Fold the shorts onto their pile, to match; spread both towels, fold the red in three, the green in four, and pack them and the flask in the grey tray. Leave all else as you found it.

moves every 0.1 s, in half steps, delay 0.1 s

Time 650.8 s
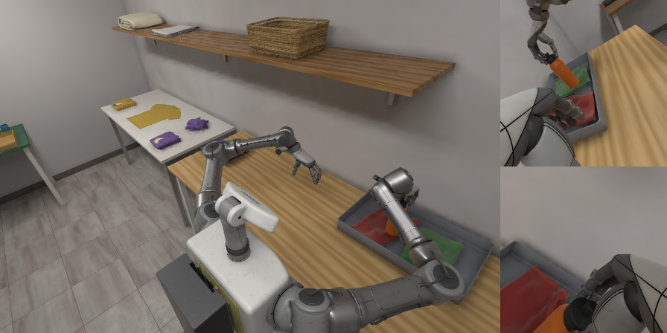C536 R641713458503600503581496558036t515527634i525579636m507579635r489573631e613692359 L549713514500600500417500556103t509510633i525388635m506387635r488386631e441673521

Rt502529490 B504445486
Rt502529490 B504449487
Rt502529490 B503452488
Rt502529490 B503456488
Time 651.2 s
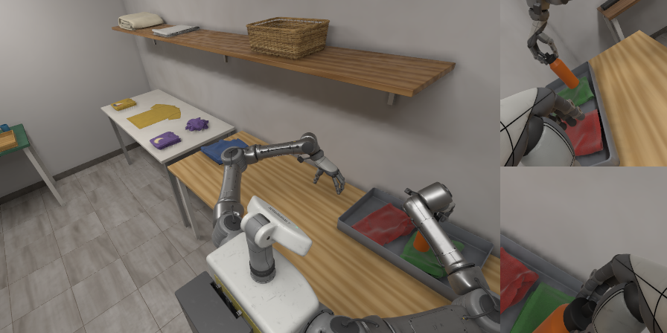C536 R660714435503600503583496555036t515527634i525579636m507579635r489573631e629692337 L571713494500600500420500559103t509510633i525388635m506387635r488386631e464673505

Rt502529490 B503461490
Rt502529490m499490497 B503466491
Rt502529490 B502470492
Rt502529490 B502474493
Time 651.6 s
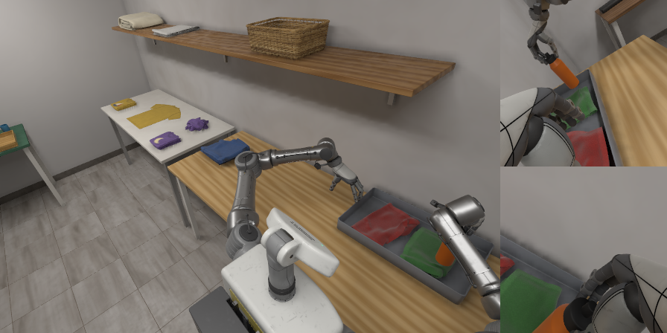C536 R673714419503600503585496553036t515527634i525579636m507579635r489573631e640692320 L586713480500600500421500562103t509510633i525388635m506387635r488386631e479673493

Rt502529490 B501479495
Rt502529490 B501485496
Rt502529490 B501490497
Rt502529490 B501495499
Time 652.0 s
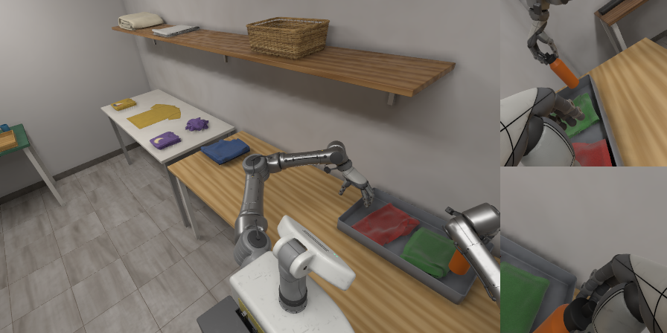C536 R680714410503600503586496551036t515527634i525579636m506579635r489573631e645692311 L593713472500600500422500563103t509510633i525388635m506387635r488386631e488673487

Rt502529490
Rt502529490
Rt502529490
Rt502528490
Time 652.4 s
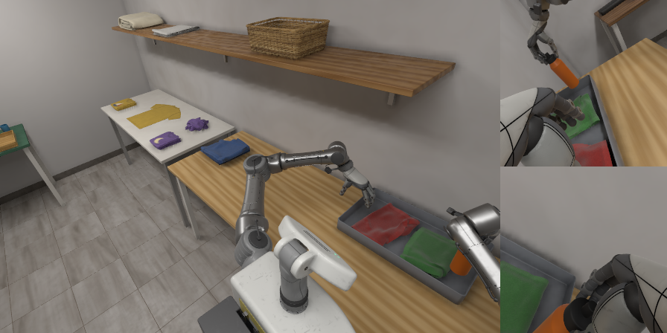C536 R680714410504600502586496551036t515527634i525579636m506579635r489573631e646692310 L593714472500600500422500563103t509510633i525388635m506387635r488386631e489673486

Rt501528490
Rt501528490
Rt501529491
Rt501529491
Rt501529491
